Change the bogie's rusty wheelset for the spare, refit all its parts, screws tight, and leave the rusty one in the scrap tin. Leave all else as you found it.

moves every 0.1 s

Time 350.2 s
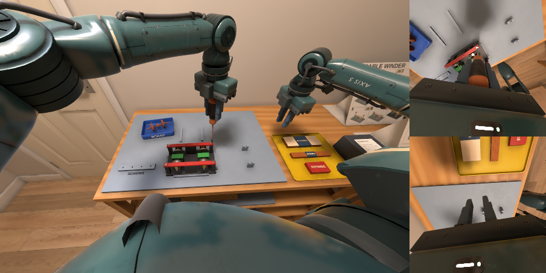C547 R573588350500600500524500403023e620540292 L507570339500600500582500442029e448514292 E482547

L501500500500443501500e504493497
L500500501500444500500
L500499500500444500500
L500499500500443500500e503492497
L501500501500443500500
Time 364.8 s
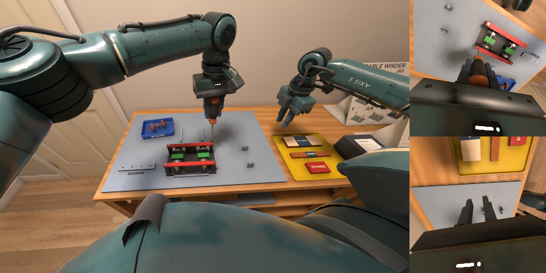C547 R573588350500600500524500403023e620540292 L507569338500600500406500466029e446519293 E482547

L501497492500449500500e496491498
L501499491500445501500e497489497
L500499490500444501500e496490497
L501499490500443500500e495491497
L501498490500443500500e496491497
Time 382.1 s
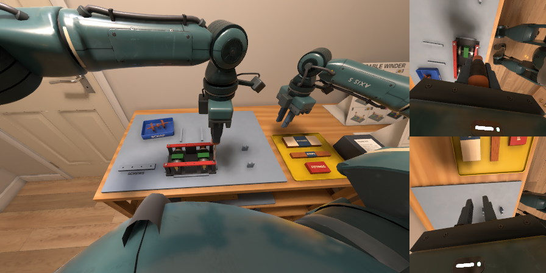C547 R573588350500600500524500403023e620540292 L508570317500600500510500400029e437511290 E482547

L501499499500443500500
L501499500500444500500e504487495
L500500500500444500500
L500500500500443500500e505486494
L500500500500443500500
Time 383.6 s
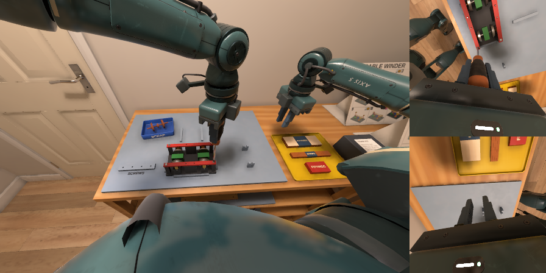C547 R573588350500600500524500403023e620540292 L509571317500600501548500588029e446493281 E482547

hold
hold
L500503500500524500500
L500503499500548500500e490514510
L500503500499557499500
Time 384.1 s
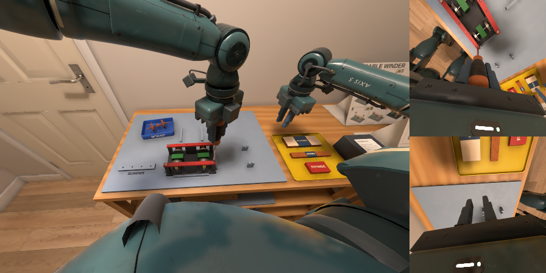C547 R573588350500600500524500403023e620540292 L509571317500600501581500559029e444495283 E482547

L500503500499558499500e490517510
L500504499499558499500
L500504499499558499500e492515508
L500504499499558499500e493515508
L500504499499558499500e493517508
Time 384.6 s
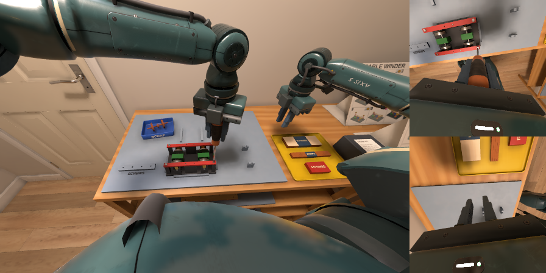C547 R573588350500600500524500403023e620540292 L508571317499600501590501457029e440503287 E482547

L500504499499558499500e493517507
L500504500499558499500e494517507
L500504500499558499500e495516507
L500504500499558499500e496515506
L500504499499558499500e496514505
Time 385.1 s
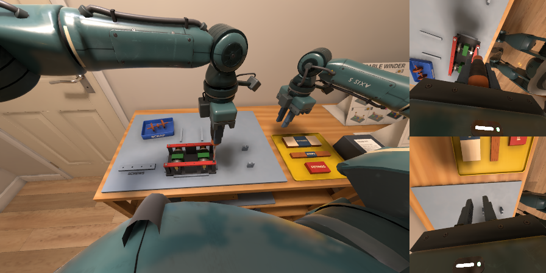C547 R573588350500600500524500403023e620540292 L508571317500600501506501400029e438510290 E482547

L500504499499558500500e497515505
L500504499498558500500e498515505
L500504500498558500500e498514504
L500504500498558500500e499514504
L500504499498557500500e500513504
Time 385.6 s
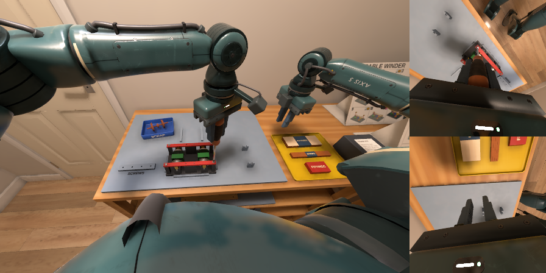C547 R573588350500600500524500403023e620540292 L508571317500600501415500447029e437516292 E482547

L500504499499557500500e499511503
L499504499499558500500e499511503
L499504500498558500500e499512503
L500504500498554500500e502510503
L500500499499534501500
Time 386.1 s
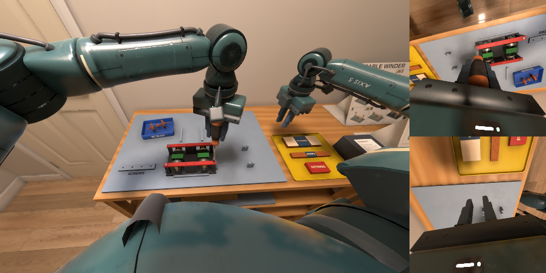C547 R573588350500600500524500403023e620540292 L509571317500600501409500542029e437520293 E482547

L499497499499509501500
L499496499499479500500
L499497499499456500500
L499499500500446500500e500491498
L499500500500444501500
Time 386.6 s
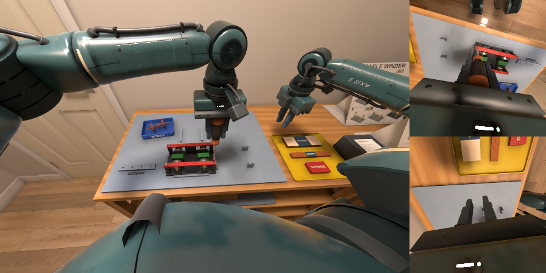C547 R573588350500600500524500403023e620540292 L508570317500600500402500482029e437518293 E482547

L500499500500443500500e501489497
L500500500500443500500
L500500499500443500500
L500500499500443501500e502489497
L501499500500444501500
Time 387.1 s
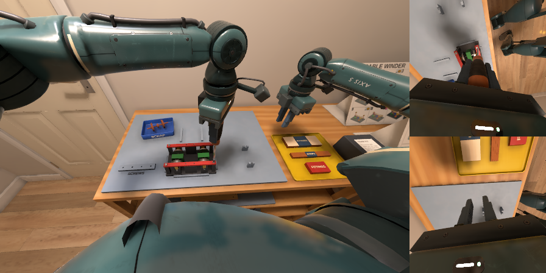C547 R573588350500600500524500403023e620540292 L508570317500600500468500405029e437513291 E482547

L501500500500444500500e502488496
L500500499500443500500
L500500499500443500500
L501500500500443500500e504487495
L501500500500443501500
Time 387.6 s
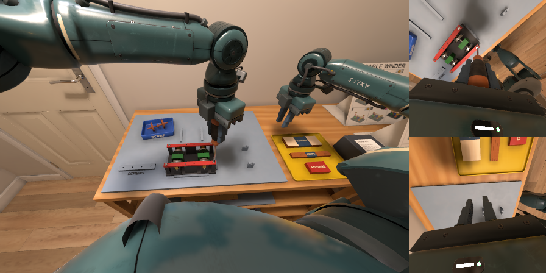C547 R573588350500600500524500403023e620540292 L508571316500600500568500427029e438507289 E482547

L500499500500443501500
L500499500500443500500e505486493
L500500500500444500500
L501500500500444500500e507485492
L501500501500443500500
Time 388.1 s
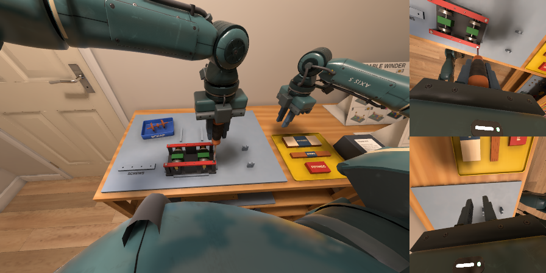C547 R573588350500600500524500403023e620540292 L509570317500600500597500525029e442499285 E482547

L500499501500443500500e509485491
L500500500500443500500
L500500500500447501500
L500503500500468501500e503498499
L500506501501489500500
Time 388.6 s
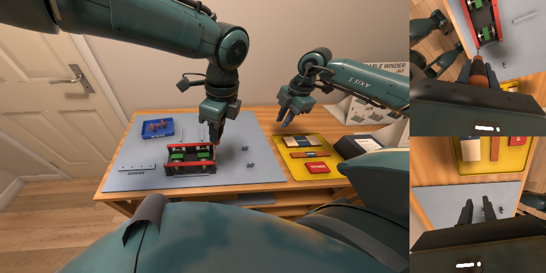C547 R573588350500600500524500403023e620540292 L509571317500600500547500588029e446494282 E482547

L500505500
hold
hold
L500504500499524500500
L500504499499548500500
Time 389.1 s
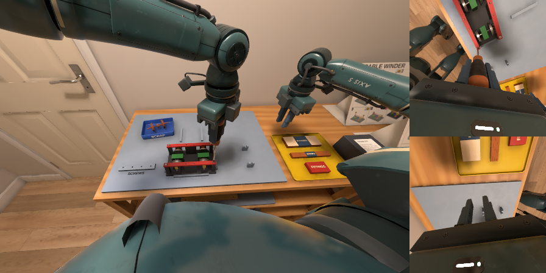C547 R573588350500600500524500403023e620540292 L509571317499600501566500575029e445495283 E482547

L500504499499557499500
L500504499499558499500e490518510
L500504499499558499500e492516508
L500504499499559499500e493516508
L500504499499559499500e493517508
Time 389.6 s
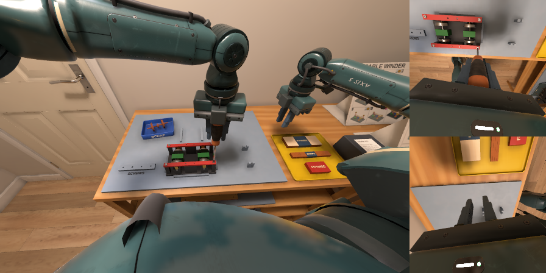C547 R573588350500600500524500403023e620540292 L508571317500600501597501477029e440503287 E482547

L500504499499558499500e494516507
L500504500499558499500e494515506
L500504500499558499500e495515506
L500504499499559500500e496516506
L500504499499559500500e497516506
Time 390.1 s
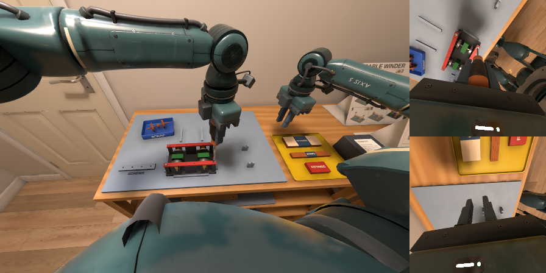C547 R573588350500600500524500403023e620540292 L508571317500600501526501404029e438510290 E482547

L500504500498558500500e497515505
L500504500498558500500e498514504
L500504499498558500500e499514504
L499504499498558500500e498512503
L499504499498559500500e498511503
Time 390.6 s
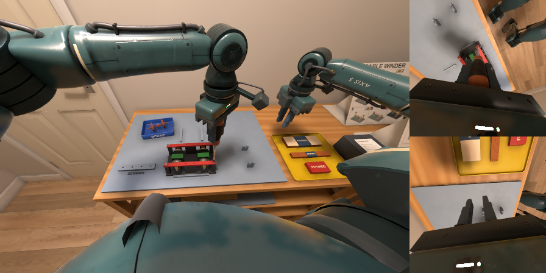C547 R573588350500600500524500403023e620540292 L508571317500600501428501431029e437516292 E482547

L499504499499559500500e498511503
L500504499499558500500e500511503
L500504500498558500500e501511503
L500504500498558501500e502512503
L500503500499554500500e501508502
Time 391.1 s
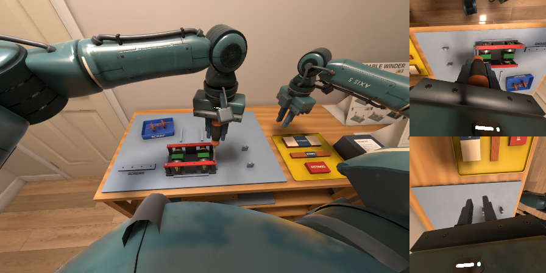C547 R573588350500600500524500403023e620540292 L508571317500600501405500530029e437521293 E482547

L499500499499535500500
L499496499499509500500
L499495499499479501500
L499497500500456501500
L500500500500446500500e500492498
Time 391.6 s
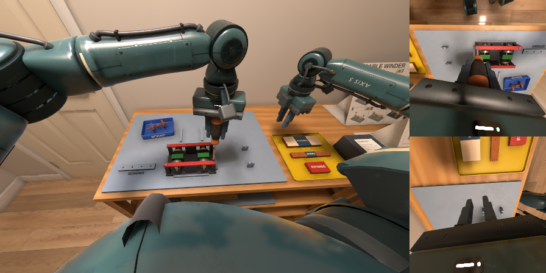C547 R573588350500600500524500403023e620540292 L508570317500600500400500506029e437520293 E482547

L500500500500444500500
L500499500500443500500
L500500499500443500500e500491498
L500500499500443501500
L500500499500443501500
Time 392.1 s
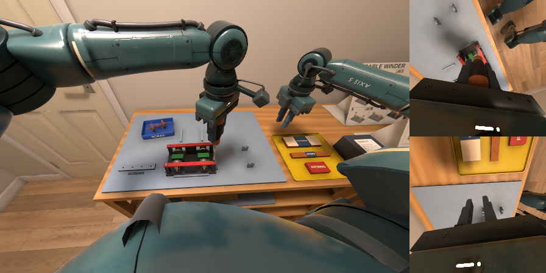C547 R573588350500600500524500403023e620540292 L508570317500600500447500415029e437515292 E482547

L500500499500443500500e501490497
L500500500500444500500
L500499500500444500500e502488496
L501500500500443500500
L501500500500443501500e504487495
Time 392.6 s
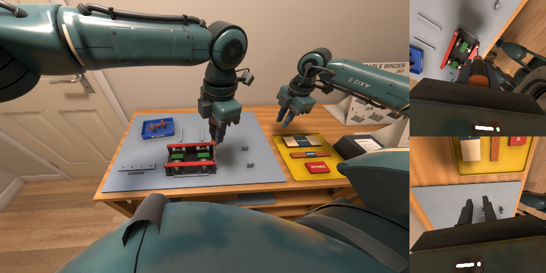C547 R573588350500600500524500403023e620540292 L508570317500600500549500413029e438510290 E482547

L501500500500443500500
L501499500500443500500
L500500500500444500500e505486494
L500500500500444500500
L500500500500443501500
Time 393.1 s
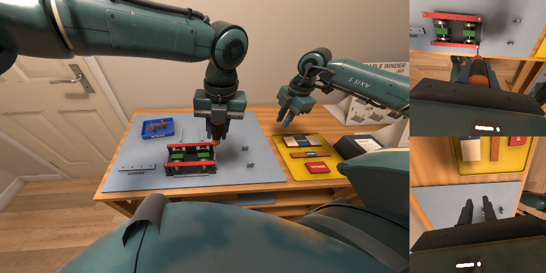C547 R573588350500600500524500403023e620540292 L508571317500600500600500501029e440503287 E482547

L500499500500443501500e508485492
L501499501500443500500
L500500500500444500500e508484491
L500501500500448500500
L500503500501467500500
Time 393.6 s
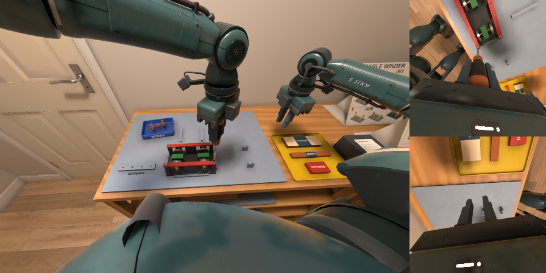C547 R573588350500600500524500403023e620540292 L509571317500600500553500585029e444495283 E482547

L500506500500488500500
L500505500
hold
hold
L500503499500525500500
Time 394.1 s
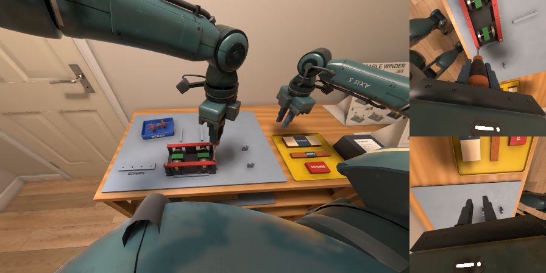C547 R573588350500600500524500403023e620540292 L509572317500600500552500585029e445495283 E482547

L500503499500548500500e492513508
L500503499499557499500
L500503500499558499500e491516509
L500503500499558499500
L500503499499558499500
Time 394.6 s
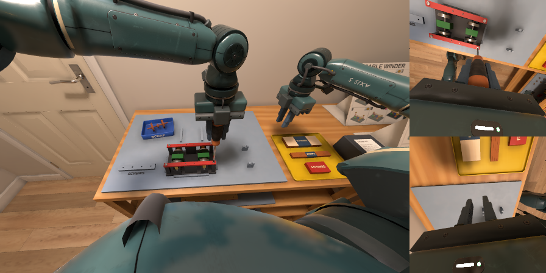C547 R573588350500600500524500403023e620540292 L508572317500600501600500497029e441502287 E482547

L500503499499558499500e494516507
L500503499499558499500
L500503499499558500500e495515506
L500503499499558500500
L500503500498558499500e496515506
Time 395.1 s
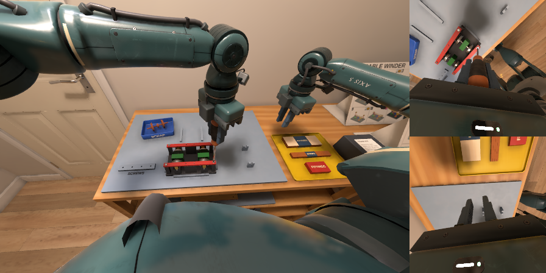C547 R573588350500600500524500403023e620540292 L508571317500600501545501411029e438509290 E482547

L499503500498558499500
L499503499499559500500e497512504
L500503499499559500500
L500503499499558500500
L499503500498558500500e498511503
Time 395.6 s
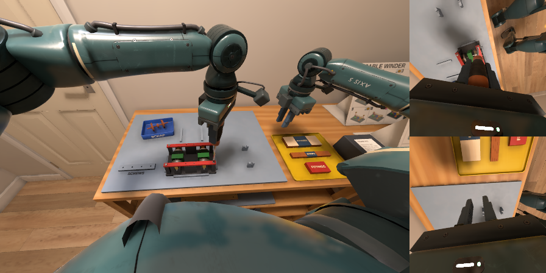C547 R573588350500600500524500403023e620540292 L508571317500600501443501418029e437515292 E482547

L499503500498558500500
L500503500499558500500
L500503499499558500500e501510503
L500503500499558500500
L500503500499558500500
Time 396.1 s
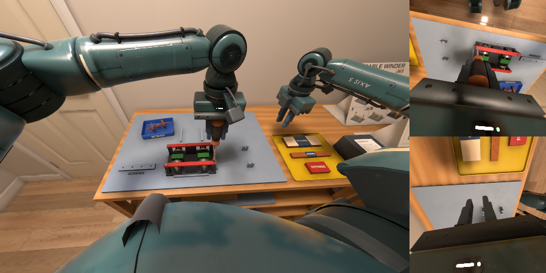C547 R573588350500600500524500403023e620540292 L508572317500600501401500511029e436520293 E482547

L499503500499554500500e501508502
L499499500499534500500
L499496499499509501500
L499495499499479501500
L500497500500456501500
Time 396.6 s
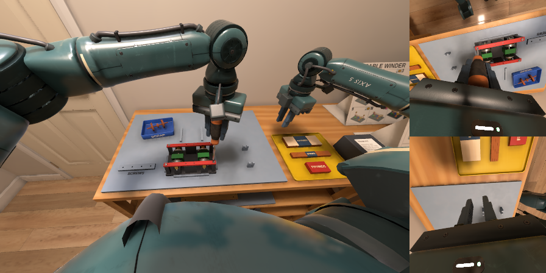C547 R573587350500600500524500403023e620540292 L508570317500600500404500527029e437520293 E482547

L500499500500446500500e500491498
L500500499500444500500
L499500500501443500500
L500500500500443500500e500489497
L500500499500443501500
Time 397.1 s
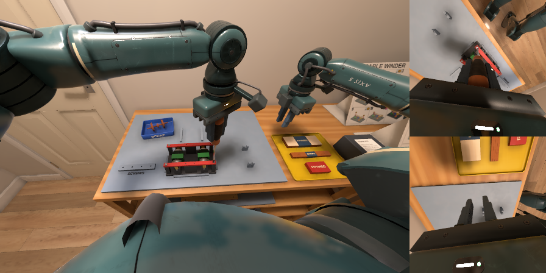C547 R573588350500600500524500403023e620540292 L508570317500600500430500429029e437516292 E482547

L500499499500443501500
L500500499500444500500e501490497
L500500500500444500500
L500500500500443500500
L501500500500443500500e503488496
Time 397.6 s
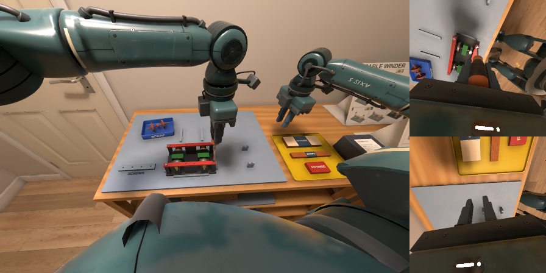C547 R573588350500600500524500403023e620540292 L508571317500600500529500404029e437511290 E482547

L501500500500443500500
L501499500500443500500
L501499500500444500500e505486494
L500500500500444501500
L500500500500443501500
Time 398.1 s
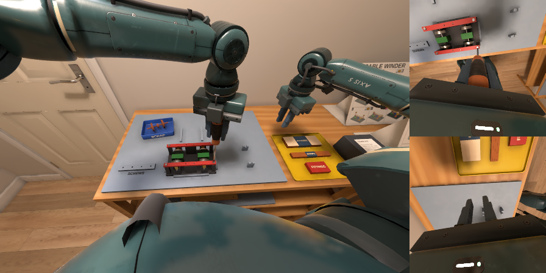C547 R573588350500600500524500403023e620540292 L508570317500600500598500479029e440504288 E482547

L500500500500443500500e506486493
L500499501500443500500
L501499500500444500500
L501500500500444500500e509484491
L500501500500447500500
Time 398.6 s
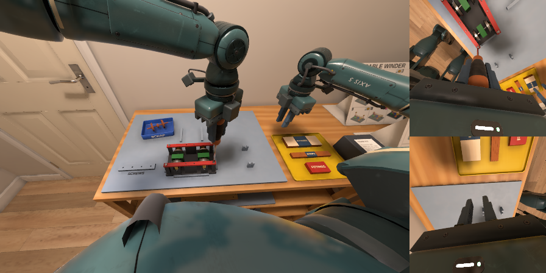C547 R573588350500600500524500403023e620540292 L509571317500600500566500575029e444496283 E482547

L500503500501467500500
L500506500500489500500
L500505500
L501503500500500500500
hold
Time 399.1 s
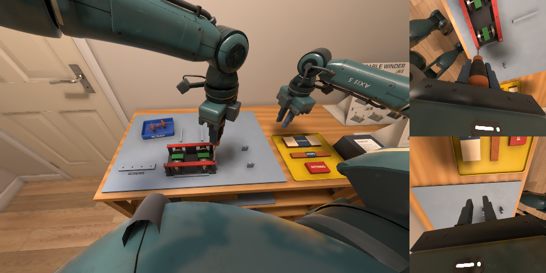C547 R573588350500600500524500403023e620540292 L509572317500600501549500587029e445494282 E482547

hold
L500504500499525499500
L500505499499550499500e491514509
L500505499499559499500e491516509
L500505499499559499500e491517509
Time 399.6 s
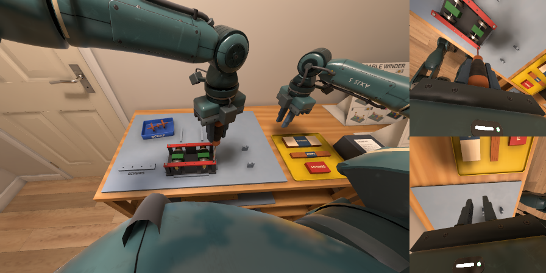C547 R573588350500600500524500403023e620540292 L509572317500600501593500536029e443498285 E482547

L500505499499559499500e491518510
L500505499499560499500e492518509
L500505499499560499500e493518508
L500505499499560499500e493518508
L500505500499559499500e494517508
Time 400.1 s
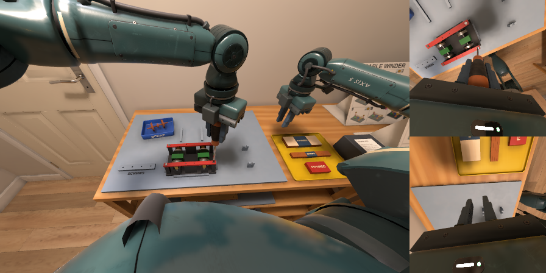C547 R573588350500600500524500403023e620540292 L508572317500600501575501433029e439506288 E482547

L500505500499559499500e495517507
L500505500499560500500e496517506
L500505499499560500500e496515505
L499505500498560500500e496515505
L499505500498560500500e497516505
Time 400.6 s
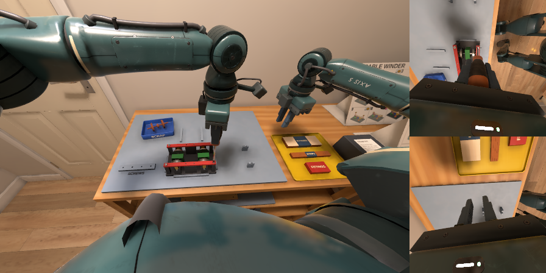C547 R573588350500600500524500403023e620540292 L508572317500600501474501403029e437513291 E482547

L499505500498559500500e498514504
L499505500499559500500e497512503
L499505499499560500500e498511503
L499505500499560500500
L500505500499559501500
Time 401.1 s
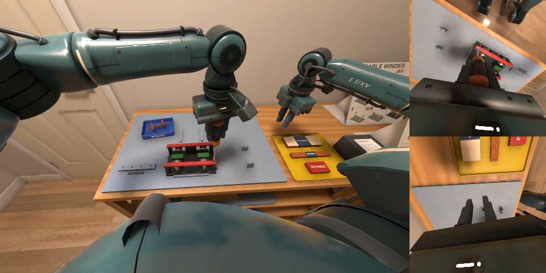C547 R573588350500600500524500403023e620540292 L508572317500600501402501479029e436518293 E482547

L500505500499555501500e502511503
L499505500499535501500e499506501
L499505500499514500500
hold
hold
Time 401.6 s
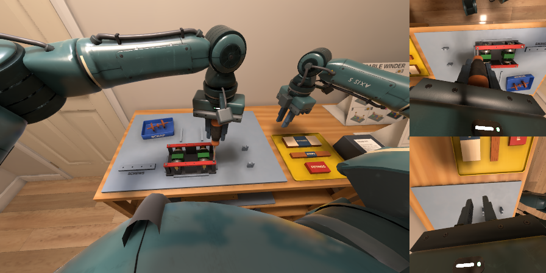C547 R573588350500600500524500403023e620540292 L508572317501600501402500520029e436520293 E482547

L499505500499496501500
L499504500499493501500
L499500499499495500500
L499495499499494500500
L499494499499476501500
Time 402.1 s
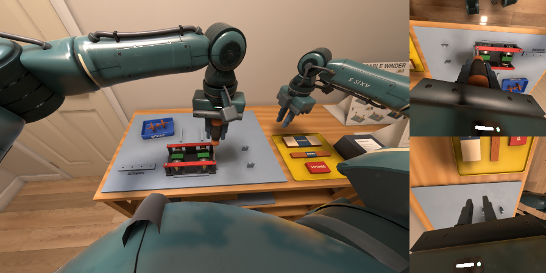C547 R573588350500600500524500403023e620540292 L508570317500600500400500506029e436520293 E482547

L499497499500455501500e502490498
L500500500500446501500
L500500500500444500500e500490497
L500500500500443500500
L500499499500443500500
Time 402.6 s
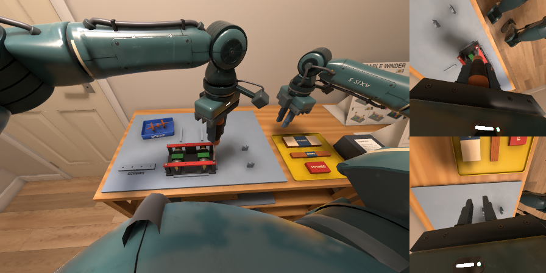C547 R573588350500600500524500403023e620540292 L508570317500600500443500418029e437515292 E482547

L500499500500443500500e501489497
L500500500500443500500
L500500499500444501500e503488496
L501500499500444501500
L501500500500443500500e504487495
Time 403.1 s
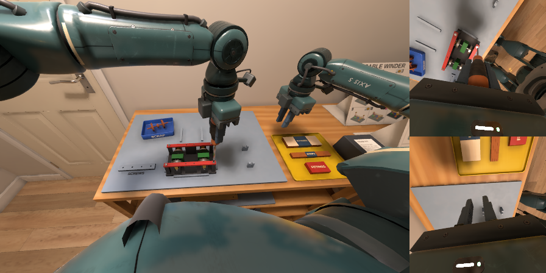C547 R573588350500600500524500403023e620540292 L508570316500600500545500411029e438509290 E482547

L501500500500443500500
L501499500500444500500
L500500500500444500500e505486494
L500500500500443500500
L501499500500443500500
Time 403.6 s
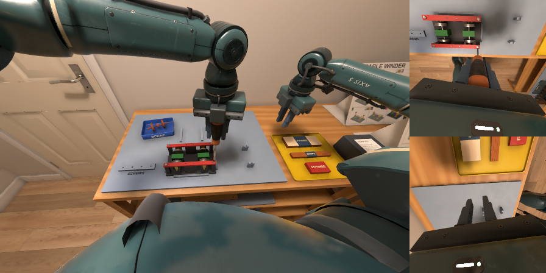C547 R573588350500600500524500403023e620540292 L508570316500600500600500497029e440502287 E482547

L501500500500443500500e508485492
L500500501500443501500
L500499501500444501500
L500500501500444500500e510485490
L500500500500443500500e507489493
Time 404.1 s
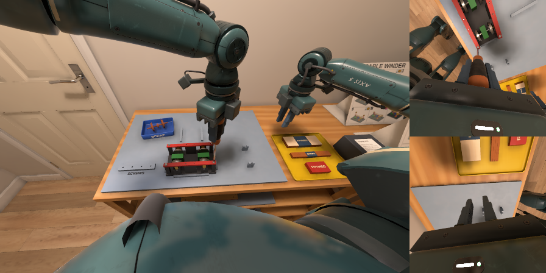C547 R573588350500600500524500403023e620540292 L509570317500600500551500586029e445494282 E482547

L500500500500447500500
L500504500500467500500
L500507500
L500505500
L500503500500500500500
hold
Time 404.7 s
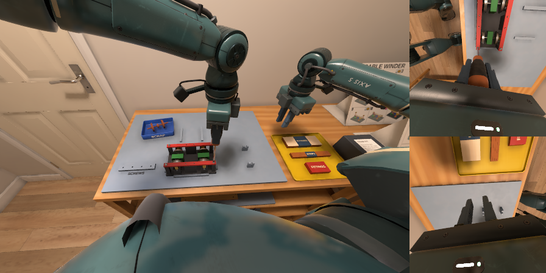C547 R573588350500600500524500403023e620540292 L509572317500600500513500599029e447493281 E482547

hold
L500504500500525500500
L500504499500549500500
L500504499499558499500
L500504500499560499500e490518511
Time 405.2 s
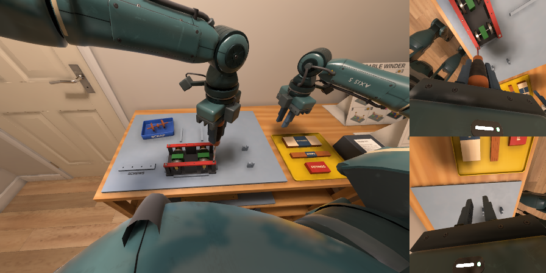C547 R573588350500600500524500403023e620540292 L509572317500600501571500570029e443497284 E482547

L500504500499560500500e492516509
L500504499499560500500e492517509
L500504499499561499500e492517508
L500504499499558499500e493516507
L500504499499538499500
